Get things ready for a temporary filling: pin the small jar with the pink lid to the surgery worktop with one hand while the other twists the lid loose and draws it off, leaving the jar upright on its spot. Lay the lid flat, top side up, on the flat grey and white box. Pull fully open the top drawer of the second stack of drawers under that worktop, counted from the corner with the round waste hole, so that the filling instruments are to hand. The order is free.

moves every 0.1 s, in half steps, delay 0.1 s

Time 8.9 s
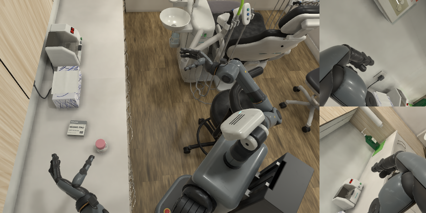C557 R540700446401510490490501600096t517487622i529606624m506607625r482607621e656747397 L437690317499504600600500501096t517513622i529394624m506393625r482393621e507756230

hold
R500496500 L500496500
R500486500e500486500 L500486500e500486500
R500472500e501472499 L500472500e501472501
R500460500e500460500 L500460500e500460500
R500452500e499456504 L500450500e494454497
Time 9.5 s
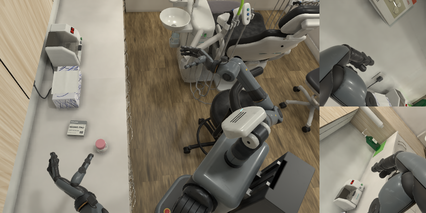C557 R540696446401510490490501600096t517487622i529606624m506607625r482607621e656744397 L437685317499504600600500501096t517513622i529394624m506393625r482393621e506753230

R500446500e499454507 L500446500e491450498
R500452500e500456503 L500454500e497456500
R500458500e500458500 L500460500e501460501
R500460500e501460499 L500460500e503460500
R500460500e501458499 L500458500e501458499
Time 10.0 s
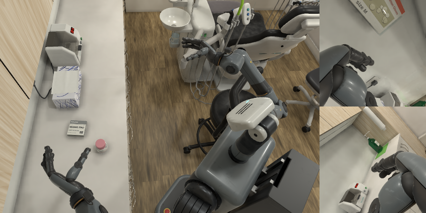C557 R540683446401510490490501600096t517487622i529606624m506607625r482607621e656732398 L437673317499504600600500501096t517513622i529394624m506393625r482393621e505741230

R500460500e501460499 L500460500e501458499
R500458500e500460500 L500458500e500460500
R500458500e500460500 L500458500e500460500
R500460500e501460499 L500460500e503460500
R500460500e501458499 L500460500e503460500
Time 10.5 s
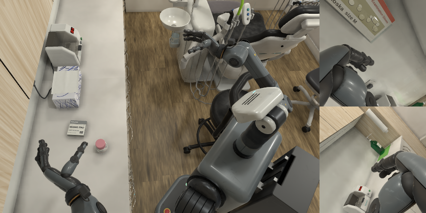C557 R540672446401510490490501600096t517487622i529606624m506607625r482607621e656721398 L437661317499504600600500501096t517513622i529394624m506393625r482393621e505730230

R500462500e501460496 L500464500e504462501
R500472500e502466491 L500474500e510468501
Re501482493 L500488500e507484501
hold
R500500500 L500498500
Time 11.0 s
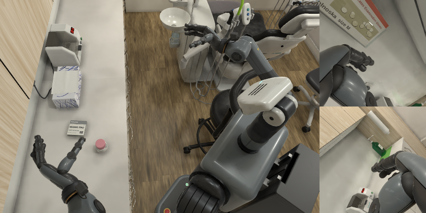C557 R540665446401510490490501600096t517487622i529606624m506607625r482607621e656712397 L437655317499504600600500501096t517513622i529394624m506393625r482393621e507721230

hold
hold
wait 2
Rr501485501
Rr504457493
Rr505437466
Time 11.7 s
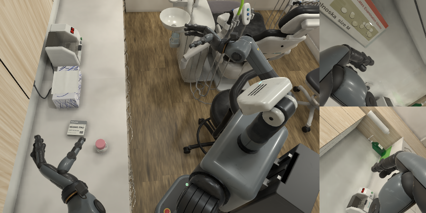C557 R540665446401510490490501600096t517487622i529606624m506607625r483599622e656712397 L437654317499504600600500501096t517513622i529394624m506393625r482393621e507721230

Rr503450449
Rr501475456
hold
Rr500500492
Rr500501496
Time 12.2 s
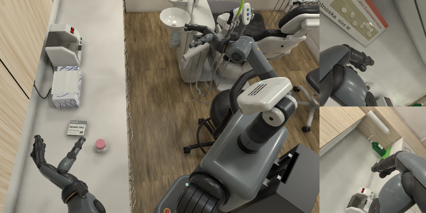C557 R540665446401510490490501600096t517487622i529606624m506607625r487539570e656712397 L437654317499504600600500501096t517513622i529394624m506393625r482393621e507721230

hold
Lr501516502
Lr504543493
Lr505563466
Lr503549448
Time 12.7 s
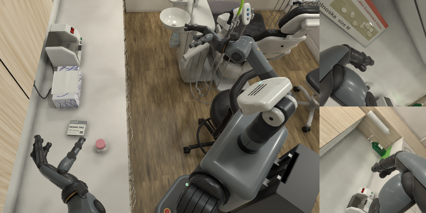C557 R540665446401510490490501600096t517487622i529606624m506607625r487541567e656712397 L437654317499504600600500501096t517513622i529394624m506393625r485422620e506721230

Lr501525457
hold
Lr500501493
Rt500502501i500499501m500498500 Lt500499501i500501501m500502500r500499495
R496504496500498500500t500505501i500496501m500495500 L502500504506504500500t500493502i499507501m500507500r500499496
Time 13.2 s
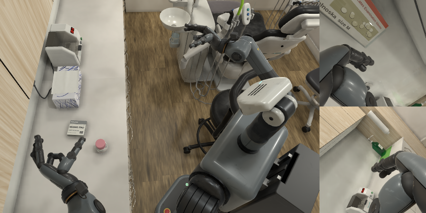C557 R540665446401510490490501600096t517487622i529606624m506607625r487541567e656712397 L437654317499504600600500501096t517513622i529394624m506393625r487460570e506721230

R488508489501496499500 L503500508514508499500t500489502i499511501m500512500
R478516480503492497500t500504501i500496501m500495500 L502500515528514498500t500490501i499513500m500512500
R466524472504488496500 L503502524541520499500i500505500m500505500
R456532466504486496500 L503502532552528496500t500497500i500504500m500505500
R450536460505484494500i500499500 L506502538559532491500t500498500m500501500
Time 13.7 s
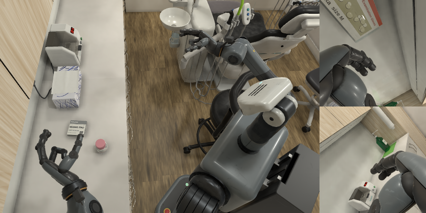C557 R534669441402513484483499599091t517493623i529601625m506601625r487541567e655712398 L439654320511480597599500489078t517501624i528407625m506406625r487460567e508729239

R448538456505482494500 L505506539561532485500t500495501i500505500m500503500r500500499
R448538456505482494500 L504508538560532478500t500499500i500501500m500501500r500501500
R449536455505482494500 L504510538556534470500t500497500i500501500m500502500r500501500e534528594
R449538455505482494500 L499514537553534462500t500491500i500504500m500505499r500500498e531514552
R449536455505480494500 L493520534547532456500t500499500i500499500m500501500r500499500e527508518
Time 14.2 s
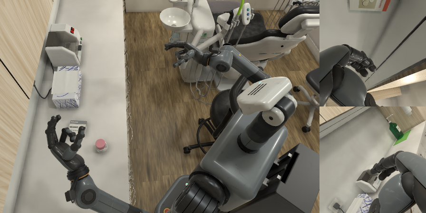C557 R521679428407519469468495594091t517493623i528600625m506600625r487541567e652711403 L440654329526430566591495458072t517498624i527410625m506409625r487460567e516743268

R449536455505480494500 L491524535540530450500e523504499
R448538456505482494500 L489528536532528443500e516500479
R448538456505482494500 L489532539526526438500m500499500r500500501e511498470
R446536455505482494500 L488536540516524434500
R448536453507482493500 L488538540509522433500
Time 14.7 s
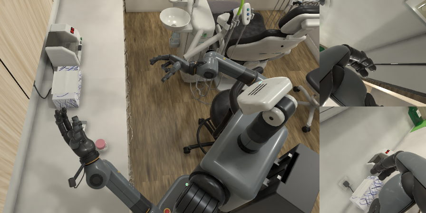C557 R507690416415526454451493587091t517493623i528600625m506600625r487541567e644710412 L436660338495407536567470432071t517497624i528410625m506409625r487459567e521744268

R448536453507482493500 L489544539499520432500
R446536455505482494500 L491546537492518434500
R446538455505482494500 L492548536484516434500e394396379
R446538455505482494500 L495550536476514433500e388368395
R448538456504482493500 L499554534468512434500e392346417
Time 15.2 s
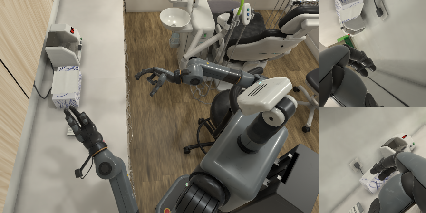C557 R493700403425533442437492577091t517493623i528600625m506600625r487541567e631711420 L432674349448428545525436427071t517497624i528409625m506409624r487460567e505729242

R448536456504482493500 L503556532462510437500e400332443
R448536456505482494500 L506556529458508439500e413322465
R448536456505482494500 L507554522454506440500e427320494
R446538455507482493500 L509552516451504443500e444338515
R446538455507484493500e432514498 L510552509450502445500e454384534
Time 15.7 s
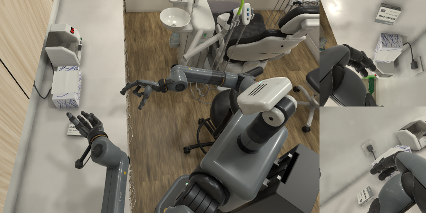C557 R480709392437539433425492566091t517493623i528600625m506600625r487541567e614713424 L432689356426479564482414452072t517497624i528409625m506409624r487460567e481687230

R448536456505484494500e436514494 L510550504449502446500e456444549
R449538455504484496500 L516550501447502445500e453492565
R452542455504486496500 L521546500447502445500
R458548457504490496500 L524544500444502445500
R465550458503494497500 L524540497446500446500
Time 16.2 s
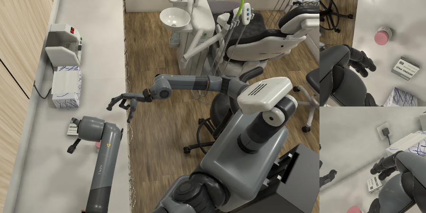C557 R466722378451546426415494553091t517493623i528600625m506600625r487541567e596716423 L436706356434551556437423496072t517497624i528409625m506409624r487460567e469673243

R471554458 L524536497449496446500
R476554460 L525530496450494445500e471504589
R478550464 L525526496451494443500
R483540471 L524524497457494443500e485504583
R486528480 L524524500462494447500e490486571
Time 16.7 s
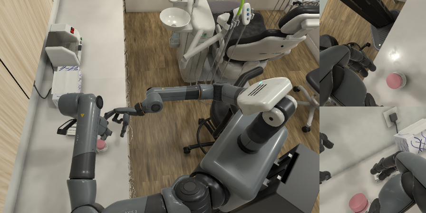C557 R458735368452547426414494551091t517493623i528600625m506600625r487541567e587722416 L443715352471594520408467519072t517497624i528409625m506409624r487460567e460676267

R494516489 L518518500471494458500e493476556
R498506496 L514510499480494469500e497480540
L508504500489496482500
L503502500
hold
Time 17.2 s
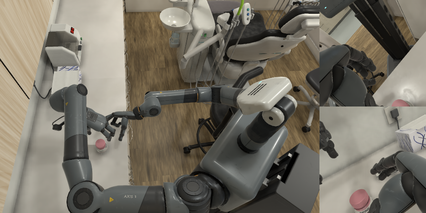C557 R457738366452547426414494551091t517493623i528600625m506600625r487541567e586724414 L448718352500600500402500519072t517497624i528409625m506409624r487460567e458672281

hold
R499504499t500502500i500499500m500498500 L499502501
R494510497t500508500i499493500m500493500 L497504503
R490518494i499494500m500499500 L495508503
R485524490t500509501m500496500r500500499 L492512503
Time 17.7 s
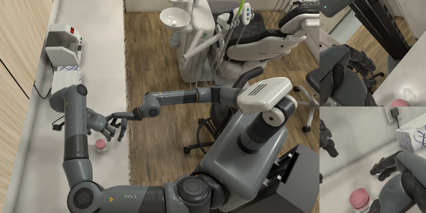C557 R456740365452547426414494551082t517498624i528596625m506596625r487541567e585724414 L447719352500600500402500518072t517497624i528409625m506409624r487460567e458673281

R479530487t500501500m500498500 L489516506
R476534484t500503500i500496500m500495500 L488518508
R478536486m500495500 L488516508
R479534484t500501500i500499500m500499500 L491514508
R479530484t500513500i500494500m500493500r500500499e478504483 L493512505
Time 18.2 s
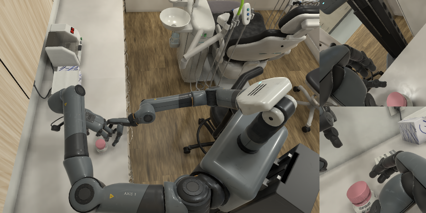C557 R451749362452547426414494551071t517504624i528590625m506592625r487541566e579724411 L444724354500600500402500518072t517497624i528409625m506409624r487460567e459674284

R482526481t499501500i500499500m500498500r500500501e479504481 L495508503
R485520481t500507500i500496500m500495500r500500499e482504484
R486514482t500494500i500502500m500501500r500500501e485504484
R489510485i500501500e486504485
R492506488e491502489
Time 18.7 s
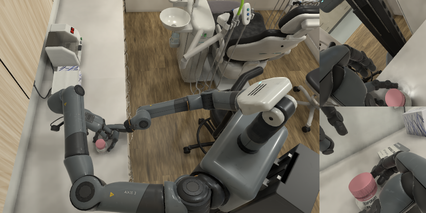C557 R446754357452547426414494551064t517508624i527588625m506588625r487541566e574725406 L443725354500600500402500518072t517497624i528409625m506409624r487460567e459675285

R495504493e494502492
Re497502497
R500500500
hold
hold
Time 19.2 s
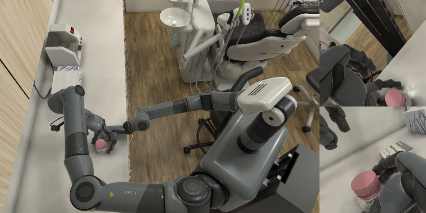C557 R445755355452547426414494551068t517504624i527589625m506589625r487541567e573726405 L443725354500600500402500518072t517497624i528409625m506409624r487460567e459675285

Ri500498500m500497500 L500508500t500499500i500503500m500503500
Rt500502500i500496500m500495500 L500520500t500497500i500505500m500505500
Rm500495500 L501534501i499505500m500505500
Ri500496500m500495500 L501546501t500497500i500505500m500505500
Rt500502500i500496500m500495500 L500552500t500497500
Rt500502500i500496500m500495500 L500550500t500497500
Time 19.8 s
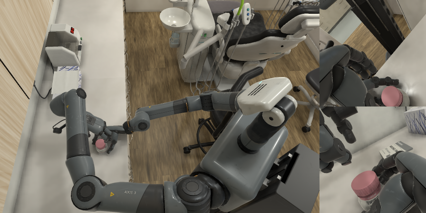C557 R445755355452547426414494551062t517506624i527585625m506584625r487541567e573726405 L444732354500600500402500519064t517495624i527415625m506414624r487460567e459678286

Rt500502500i500495500m500495500 L501544501t500497500
Rt500502500i500495500m500495500 L501536501t499500500i500501500m500501500e502508504
Rt500503500i500495500m500495500 L500530500t500494500i500504500m500504500r500500498
R500502500i499495500m500495500 L500524500t500501500i500501500m500501500r500501500
Rt500503500i499495500m500495500 L501520499t500494500i500502500m500502500r500500499
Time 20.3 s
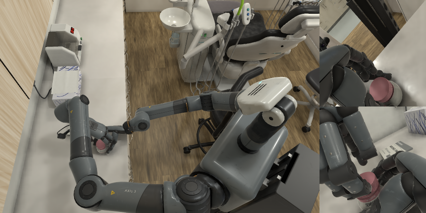C557 R445755355452547426414494551052t517508624i526578625m506576625r487541567e573726405 L444743355500600500402500518058t517492624i527418625m506417625r487459567e460682287

Rt500503500i499494500m500495500 L500514500t500501500i500498500m500498500r500500501
Rt500499500i499494500m500500499 L500508500
Ri499494500m500501500
Rt500505499i500497499m500496499 Li500499500
Rt501520498i499492498m500490498r500500498
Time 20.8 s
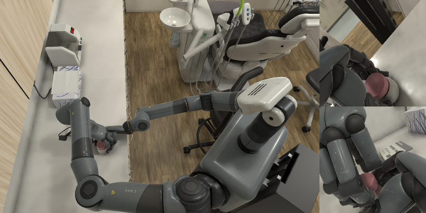C557 R445755355452547426414494551047t517509624i526571625m506574624r487541567e572726405 L444746354500600500402500518056t517490624i527417625m506417625r487460567e460684287

Rt502532494i499487496m500485495r500500497
Rt502535493i499485496m500485495
Rt502535492i499483495m500482494r500500497
Rt502535492i499482495r500500497
hold
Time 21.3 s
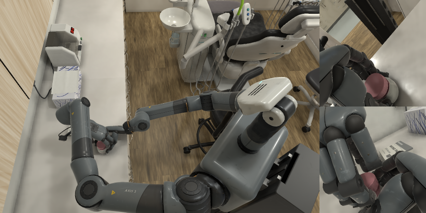C557 R445755355452547426414494551042t517512624i526569625m506572624r487541564e572726405 L444746354500600500402500518057t517490624i527417625m506417624r487460567e460684287

Rr500500497
hold
Lt500498500i500503500m500503500
Rr500501497 L507500498t500496500i500505500m500505500
L511500497
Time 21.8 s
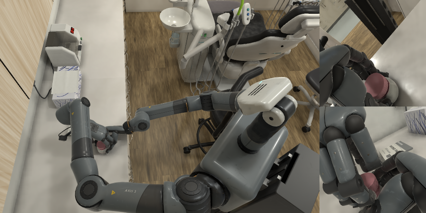C557 R445755355452547426414494551042t517512624i526569625m506571624r487541560e572726405 L444746354500600500402500518057t517490624i527417625m506417625r487460567e460684287

L508500497t500496500i500505500m500505500
Lt500496500i500505500m500505500
Rt503535492r500501499 L500500500499500499500i500505500m500505500
Lt500496500i500505500m500505500
L499502501500490500500t500495500i500505500m500505500
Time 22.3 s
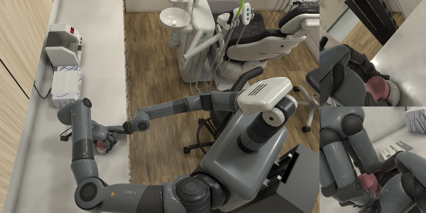C557 R445755355452547426414494551042t517512624i526569625m506571624r487542557e572726405 L445746354500600500402500518043t517484624i526425625m506425625r487460567e460684286

L500502500500480500500i500499500m500505500
L500502500500470500500t500495499i500503499m500502499
L499504501500462500500t502482496i499509498m500508497r500500498
L499502501500456500500t504471492i499515497m500513495r500500497
L499500499501450499500t505468490i499516496m500515495e500494455
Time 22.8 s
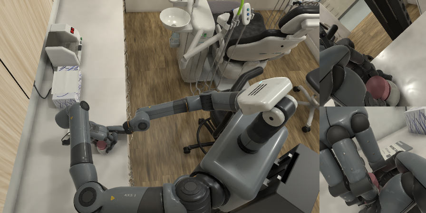C557 R445755355452547426414494551042t517512624i526569625m506572625r486543556e572725405 L445746354500600499400500498037t515481624i526427624m506428624r487460567e460684282

L500500500501448499500t507468490i499518496m500516495r500500497
L500500500500452500500m500517494r500500497
L499500501500470500500t512469491
Rt507533493m500480492 L499500501503486500500r500500497
L497500503t514468491
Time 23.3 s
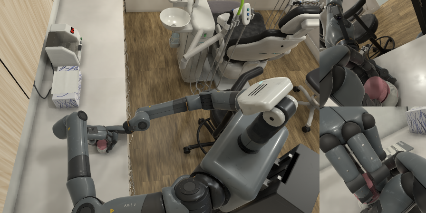C557 R445754355453547425414494550042t514513623i526570625m506573626r486543556e572724406 L446746354500600499408500461034t509479623i526428624m506428625r487460562e460683272

hold
Lt515468490r500499497
L496500502500490500500
L495500503500480500500
Rt508533492m500479491 L496500502500476500500
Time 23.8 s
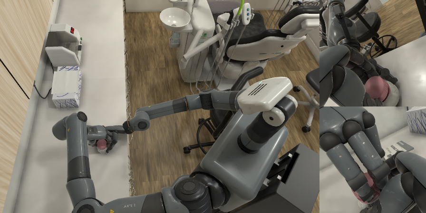C557 R446755355453547425414494550042t515513623i526570625m506573626r486543556e572724406 L445746354500600500410500457034t512479623i526428625m506429624r487459558e460683271

L497500500500478500500t512468490r500499499
R499502501499502501500 L499502499500484500500
Rt504534492m500482493e503506494 Lt504467489i498519495m500514495r500499499
hold
L501502499
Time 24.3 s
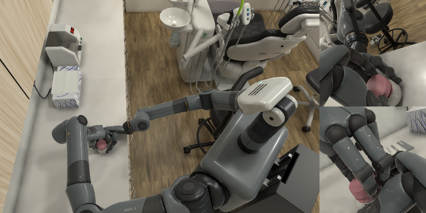C557 R445755355453547425414494550042t519512624i526569625m506571624r486543556e572725405 L445746354500600500417500444034t523480624i526427625m506432624r486458556e461683267

L501502499500496500500t501467489m500512495
L499502499500476500500e502488480
L497502497500452500500
Rt502535492 L496500496500426500500
L496500496500408500500
